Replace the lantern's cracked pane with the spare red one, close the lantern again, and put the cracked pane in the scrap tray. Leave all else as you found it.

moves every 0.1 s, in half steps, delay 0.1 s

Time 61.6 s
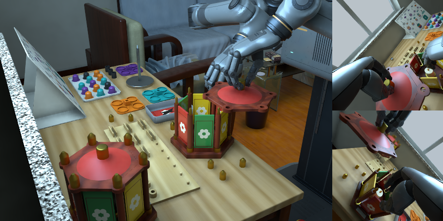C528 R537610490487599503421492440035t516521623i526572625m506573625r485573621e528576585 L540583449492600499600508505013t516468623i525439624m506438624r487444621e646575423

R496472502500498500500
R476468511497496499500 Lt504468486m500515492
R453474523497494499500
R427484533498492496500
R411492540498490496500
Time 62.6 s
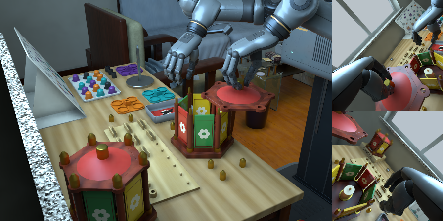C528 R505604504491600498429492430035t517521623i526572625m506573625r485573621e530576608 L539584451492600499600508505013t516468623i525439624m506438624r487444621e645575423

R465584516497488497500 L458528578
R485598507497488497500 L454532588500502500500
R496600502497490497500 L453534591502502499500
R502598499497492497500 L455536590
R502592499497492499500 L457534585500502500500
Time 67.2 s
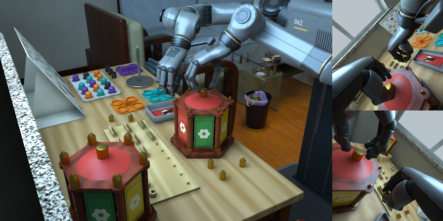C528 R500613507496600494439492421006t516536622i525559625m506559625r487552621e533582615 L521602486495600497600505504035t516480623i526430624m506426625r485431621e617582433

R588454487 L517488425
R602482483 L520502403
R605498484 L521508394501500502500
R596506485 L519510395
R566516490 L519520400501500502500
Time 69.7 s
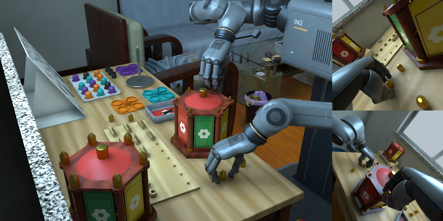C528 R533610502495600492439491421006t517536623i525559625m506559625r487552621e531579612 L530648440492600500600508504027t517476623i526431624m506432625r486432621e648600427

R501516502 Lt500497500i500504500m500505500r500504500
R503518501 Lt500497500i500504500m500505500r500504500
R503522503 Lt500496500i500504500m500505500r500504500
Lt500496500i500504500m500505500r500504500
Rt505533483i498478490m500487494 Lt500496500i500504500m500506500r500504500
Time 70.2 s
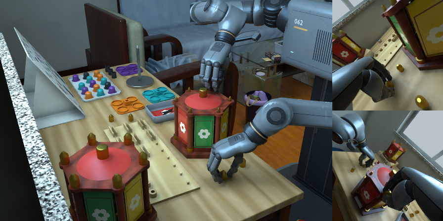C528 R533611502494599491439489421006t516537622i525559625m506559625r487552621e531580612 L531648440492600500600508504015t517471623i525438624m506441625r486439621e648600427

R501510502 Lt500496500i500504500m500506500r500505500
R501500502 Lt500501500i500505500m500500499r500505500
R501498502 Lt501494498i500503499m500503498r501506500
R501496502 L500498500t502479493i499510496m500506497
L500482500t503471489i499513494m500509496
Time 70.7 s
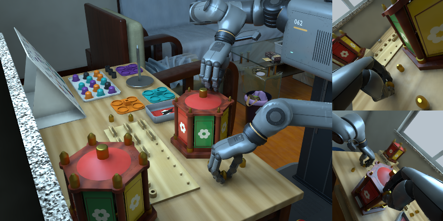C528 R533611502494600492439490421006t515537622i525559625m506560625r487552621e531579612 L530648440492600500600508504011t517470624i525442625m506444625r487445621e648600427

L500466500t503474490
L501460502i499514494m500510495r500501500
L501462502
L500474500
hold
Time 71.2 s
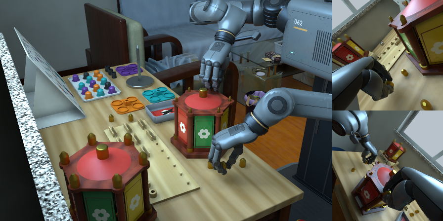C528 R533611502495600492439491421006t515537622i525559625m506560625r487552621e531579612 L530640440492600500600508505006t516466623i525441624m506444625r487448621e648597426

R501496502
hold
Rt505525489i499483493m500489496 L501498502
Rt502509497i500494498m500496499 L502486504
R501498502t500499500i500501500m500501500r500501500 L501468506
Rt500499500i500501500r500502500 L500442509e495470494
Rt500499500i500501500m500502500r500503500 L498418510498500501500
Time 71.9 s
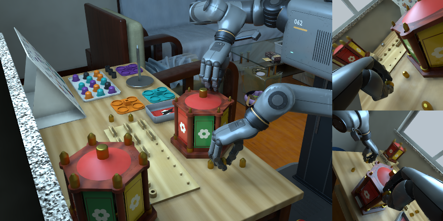C528 R533611502495600492439491421008t516536622i525560625m506561626r487552621e531579612 L530636440492600500600508504006t516466623i525441624m506444625r487448621e648595425

Rt500498500i500501500m500502500r500503500 L497404512t504474490i499516494m500511495
R501498502t500494500i500505499m500505499r499507500 L498402516497500499500t504476490i499515494m500510495
R501484502t501488501i501511499m500511499r499513500 L498404525
R498468501t501488501i501513499m500512499r498517500 L499410538
R490454502i501508500m500507500r499512500 L501432561498500501500
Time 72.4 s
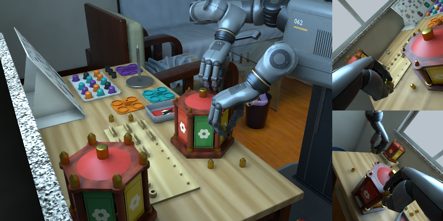C528 R533610503495600492439491421020t516530623i525566625m506567625r486560621e531579612 L530611444492600498600508504006t517466623i525441624m506444625r487448621e644585424

R476452506500502500500i500502500m500501500r499507500 L501460581
R446470511500508500500i500498500 L502486587
R418490517500514500500 L503504580t504473489i499517493m500512495
R403500519500516500500 L501516552t504470486i498519491m500513494e483506506
R397500520500516500500 L500524524500500500500t505467484i498521490m500514493e495506502
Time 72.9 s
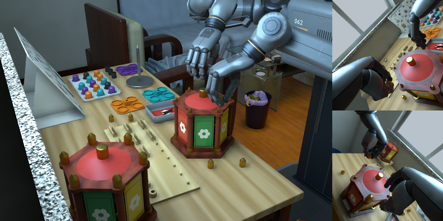C528 R522601505494600493435491425035t516521623i526573625m506573625r485573621e532575614 L530602464492600497600509504006t517465623i525441624m506444625r487448621e636583425

R399502519500516500500 L501516506t504469486i498520492m500513494
R400504521500516500500 Lt504476491i499515494m500511495
R398502522501516502500 L500500500t504477491
R398500522501516502500
R400500521500516500500
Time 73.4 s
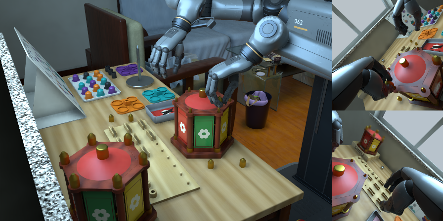C528 R497601510494600494425491434035t516521623i526573625m506573625r485573621e532575615 L530605467491600497600509504006t516465623i525441625m506444625r487448621e635584426

R399502519500516500500
R399502519501516502500e491508471
R400504521501516502500
R402516522500518500500
R409532521500518500500
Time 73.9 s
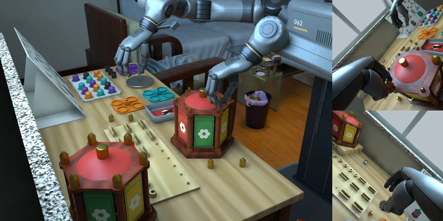C528 R466602516493600495415492448035t516521623i526573625m506573625r485573621e530576608 L530605467492600497600509504006t517466623i525441624m506444625r487448621e635585426

R429560517501518502500
R447580515501518502500
R463594515501516502500
R471600513499516503500
R478600510498514501500
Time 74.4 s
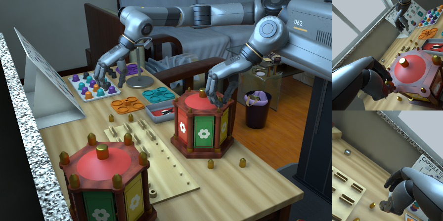C528 R447619522493600497408493462035t516521623i526573625m506573625r485573621e529581601 L530605467492600497600509504006t517466623i525441624m506444625r487448621e635585426

R482592508500512500500
R489570505
R496544502
R500520500
hold
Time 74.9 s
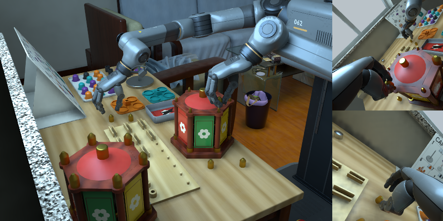C528 R443640524493600498405492470035t516521623i526573625m506573625r485573621e530588597 L530605467492600497600509504006t517466623i525441624m506444625r487448621e635585426

hold
R503512501t500503500i500498500m500497500r500497500 L500504500497500499500
R503526501t500505500i500496500m500495500r500495500 L500508500
R504532500500502500500i500496500m500495500r500495500 L500512500
R504528498t500504500i500496500m500495500r500495500 L500516500
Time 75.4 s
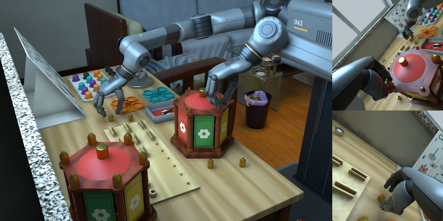C528 R443644524493600498405492470031t516523623i526571625m506571625r485570621e530590597 L530606467492600496600508504006t517466623i525441624m506444625r487448621e635585426

R502516499t500504500i500496500m500495500r500495500 L502518499
Ri500496500m500495500r500495500 L502516499
Rt500504500i500496500m500495500r500495500 L500516500
Rt500504500i500496500m500495500r500495500 L500516500t503475490i499516493m500511494
Rt500504500i500495500m500495500r500495500 L502518499
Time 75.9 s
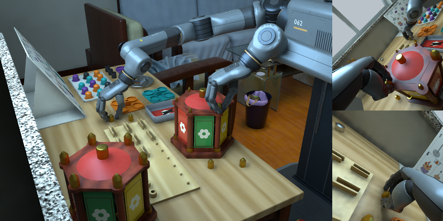C528 R444648524493600498405492471019t516529624i525565625m506563625r486563621e530591597 L530610467492600496600509504006t517466623i525442624m506444625r487448621e636587426

Rt500504500i500495500m500494500r500495500 L500522500t503472487i499518492m500512493
Rt500504500i500495500m500494500r500494500 L500522500t504469485i498520491m500513493
Rt500501500i500499500m500499500 L502518499t505467484i498520491m500514493
Rt502516495i499493497m500496497 L502508499
Rt504529488i499486494m500493495 L500500500t505468485
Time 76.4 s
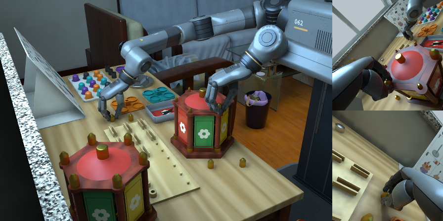C528 R444647524492600498405492471011t516531624i525560625m506558626r487555621e530591597 L530611467491599495599510504005t516465622i525442624m506444625r487448621e636588426

Rt505537481i498480491m500489494 L500496500
R500496500t505532485i499482492m500490495 L500494500
R500482500t504524490i499484494m500490496r500499500 Lt504474489i499517493m500513494
R502466499t504522491
R503458501 Lt504471487i498519492m500513493
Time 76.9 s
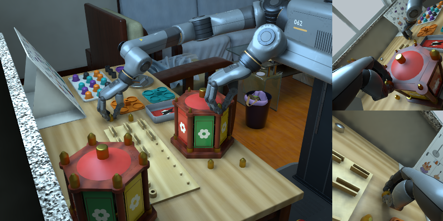C528 R444647524493600498405492471006t516536622i525560624m506559625r487554621e530591597 L530610467492600496600508504006t516465623i525442624m506444625r487448621e636587426

R500460500 Lt505467484i498521490m500514492
R500476500
hold
hold
R504484498500496500500 L502496499t504475490i499516494m500511495
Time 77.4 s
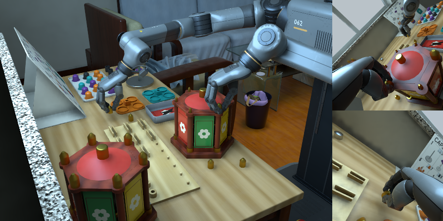C528 R444639523493600498405492471007t516536623i525560624m506558625r487553621e529588598 L530610467492600496600508504006t516465623i525442624m506444625r487448621e636587426

R509464496500494500500e501496508 Lt501491497i500505498m500504498
R515436493500488500500 Lt500501500i500499500m500499500r500499500
R523416492500484500500 L502498499t500501500i500499500m500499500r500498500
R526402489501482502500t505524490i499483493 Lt500501500i500499500m500498500r500497500
R529400487500482500500i499485494m500488494 L502496499t500501500i500498500m500498500r500497500
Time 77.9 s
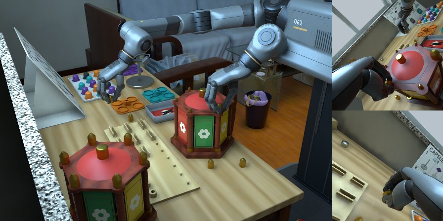C528 R447627522493600497407492463006t516536623i525559624m506559625r487553621e529584601 L530610467492600496600508504010t517468623i525440625m506442625r487448621e636587426

R538406481500480500500 L500482500t500505499i500495499m500493499r499493500
R550418471500480500500t505526489m500486493 L500468500t500512500i501488499m500485498r499487500
R567440459500478500500 L496456491t500513500i501487500m500485499r498483500
R578466450500476500500 L490454474t500508501i501493501m500491500r499488500
R583486445500478500500 L480480450502500499500t500502501m500498501r499493500e499482498
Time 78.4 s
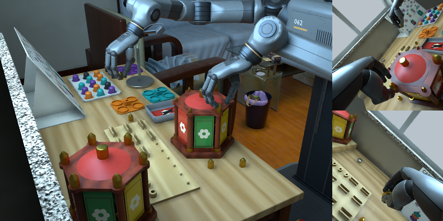C528 R459604515493600496416491446006t517536623i525558624m506559626r487553621e529577603 L530604466492600496600508504032t517477623i526429624m506429624r486435621e635584426

R586496442500480500500t504529486i499483492m500485492 L470514432
R588500441500482500500 L475554443503500501500m500501500
R588500441500480500500t504531485i499482492 L484586465503500501500
R588502443500480500500t504532484m500484492e497510479 L495604485503500501500
R587502444499482498500e497514475 L500608496503500501500
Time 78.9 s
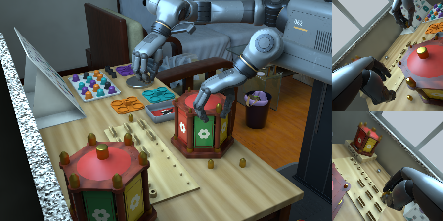C528 R483602499493600494428491431006t517536623i524557624m506559625r487553621e529577601 L524611453492600498600508504035t517479624i526427625m506427625r485428621e636586426

R578502450499482498500 L500606500
R563506459500484500500 L500598500
R541516473500490500500 L501576502502500499500
R520522487 L501548502
R507516497 L501522502
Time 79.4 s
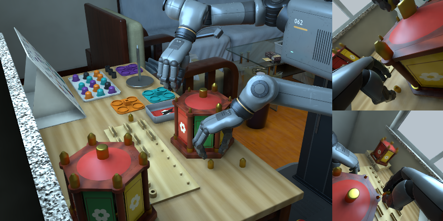C528 R501604487494600494439491421006t517536623i524558624m506560626r487553621e528579595 L524638452492600500600508504035t517479624i526427625m506427625r485428621e639598428

L500506500
hold
hold
hold
hold
R502502499503502501500 L500512500t500494500i499506500m500505500r500505500
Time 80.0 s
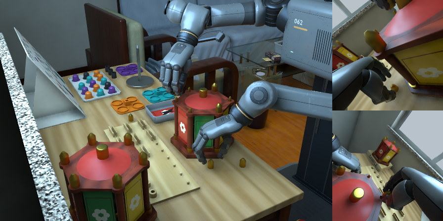C528 R502606487494600493439491421006t517536623i524558624m506560626r487553621e528580595 L524641453492600500600508504035t517479624i526427625m506427625r485428621e639599428

R504506498507502501500m500483490 L500526500
R503512497 L502532499t500494500i499506500m500505500
R501516497 L502528499t500495500i499507500m500505500r500505500
R500518500 L501516502t500495500i499506500m500505500r500505500
R501516502 Lt500495500i499507500m500505500
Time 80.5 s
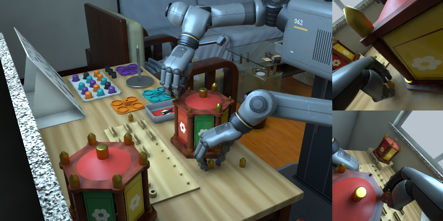C528 R502609486493600496439493421006t517536622i524558624m506560625r487553621e528580594 L524647453493600500600507504021t517472624i525436625m506434625r486434621e640602429

R503518501 L500500500t500494500i499507500m500505500r500505500
R503516501 Lt500494500i499507500m500505500r500505500
R503516501 Lt500499499i500502499m500505500
R503520501 Lm500503500r500505500
R502520499 Lt502483495i499511496m500503498r501508500
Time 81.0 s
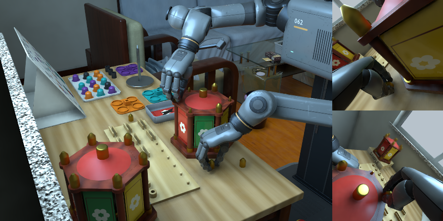C528 R502611486493600496439492421006t516537622i524558624m506560625r487553621e528581594 L524647453492600500600508504011t516469624i524442625m506440625r486441621e640602429

R503518501t505530485 Lt504469488i498518493m500506496
R503508501
R503498501 Li498518493m500508496
R503496501 Li498519492m500510496
R503494501 L500494500
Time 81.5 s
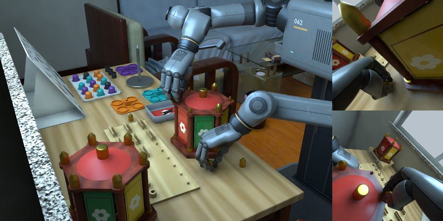C528 R502611486493600496439493421006t516537622i524558624m506561625r487553621e528581594 L524648453493600500600507504007t515464623i524443625m506439625r487448621e640602429

L500480500
L501466502
L501460502
L503462501e499478492
L503474501
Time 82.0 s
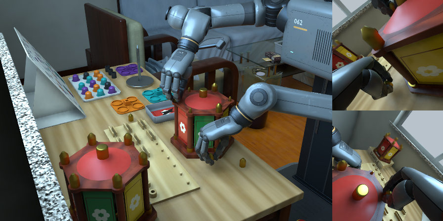C528 R502611486493600497439493421006t516537622i524558624m506561625r487553621e528581594 L524641453492600500600508504007t515464623i524443625m506439625r487448621e640600428

hold
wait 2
Rt506530485m500481490
R503494501 Lt507474489
L501498502
hold
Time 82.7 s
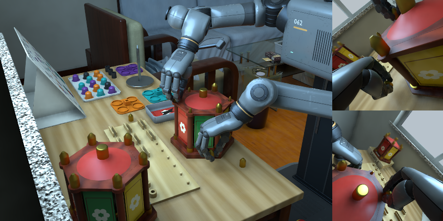C528 R502611486493600497439493421006t516537622i524558624m506560625r487553621e528581594 L524639453493600500600507504007t516464623i524443625m506440625r487448621e639598428

hold
Lt506472488
Li498520492
Rt504523491i499487495m500485493 L501496502t506471487i498520491m500510495
Rt501508498i500495499m500495498 L501480502t506470487i498521491
R503496501t500499500i500501500m500501500r500501500 L503458501t506469486m500511495
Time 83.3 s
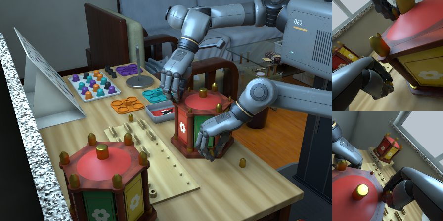C528 R502611486493600497439493421006t516537622i524558624m506560625r487553621e528581594 L524639453493600500600507504007t516465623i524443625m506440625r487448621e639598428

Rt500499500i500501500m500501500r500502500 L503428501i498521490
Rt500499499i500502499m500502499r500503500 L500402500t506468485i498522490
Rt500498499i500502499m500502499r500503500 L499388503t507466483i498523489m500512494
R502496499t500493500i501505500m500504499r499507500 L495388509
R502482499t501488501i501513500m500510499r499513500 L482402523t507466483i498523489e462458504
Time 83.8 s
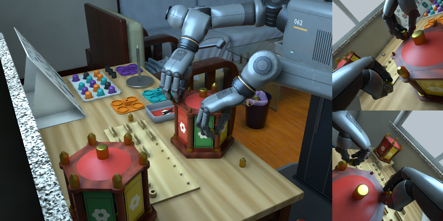C528 R502611486494600497439493421012t516534622i525561624m506564625r487556621e528581594 L524618453492600500600508504006t516464623i524443625m506440624r487448621e637590426

R499468503t501488501i501512501m500511499 L464422542501500502500i499517492m500517492e447468513
R491456509500502500500i501507501m500506500r499512500 L447456563e430484525
R482454519500504500500m500501500 L442490570t505478489i499507496m500518492e424494532
R460468538500512500500i500499500 L457516550t505479491i499507497m500517493e450506525
R438488558500518500500r500501500 L478524525
